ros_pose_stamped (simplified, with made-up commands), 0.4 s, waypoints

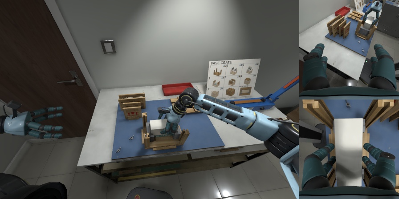R 438 -20 131, -10 36 -93, 97 25 0, 67, tips 18 -42 131, 19 41 131, -19 42 131, -19 -41 131. L 318 425 258, 52 -69 -50, -75 -65 12, 112, tips 19 66 131, 19 -66 131, -19 -66 131, -19 66 131. Base. Camera 132 13 643, 68 10 -72, 14 -99 0
right_pose: {position: {x: 0.4377, y: -0.0202, z: 0.1313}, orientation: {x: -0.602, y: -0.775, z: -0.116, w: 0.152}}
right_gripper: {position: 0.0672}
right_thumb: {thumb_x: 0.0183, thumb_y: -0.0420, thumb_z: 0.1310}
right_index: {index_x: 0.0186, index_y: 0.0414, index_z: 0.1309}
right_middle: {middle_x: -0.0186, middle_y: 0.0418, middle_z: 0.1309}
right_ring: {ring_x: -0.0186, ring_y: -0.0414, ring_z: 0.1311}
left_pose: {position: {x: 0.3180, y: 0.4245, z: 0.2582}, orientation: {x: 0.802, y: -0.329, z: 0.430, w: 0.253}}
left_gripper: {position: 0.1117}
left_thumb: {thumb_x: 0.0186, thumb_y: 0.0661, thumb_z: 0.1310}
left_index: {index_x: 0.0186, index_y: -0.0662, index_z: 0.1310}
left_middle: {middle_x: -0.0186, middle_y: -0.0662, middle_z: 0.1310}
left_ring: {ring_x: -0.0186, ring_y: 0.0662, ring_z: 0.1310}
base: {forward: 0.0000, left: 0.0000, turn_left: 0.000}

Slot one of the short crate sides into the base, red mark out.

right_pose: {position: {x: 0.4391, y: -0.0301, z: 0.1813}, orientation: {x: -0.602, y: -0.775, z: -0.116, w: 0.152}}
right_gripper: {position: 0.0673}
right_thumb: {thumb_x: 0.0183, thumb_y: -0.0417, thumb_z: 0.1310}
right_index: {index_x: 0.0186, index_y: 0.0422, index_z: 0.1309}
right_middle: {middle_x: -0.0186, middle_y: 0.0427, middle_z: 0.1309}
right_ring: {ring_x: -0.0186, ring_y: -0.0422, ring_z: 0.1310}
left_pose: {position: {x: 0.3184, y: 0.4242, z: 0.2576}, orientation: {x: 0.802, y: -0.330, z: 0.430, w: 0.253}}
base: {forward: 0.0002, left: 0.0002, turn_left: 0.000}
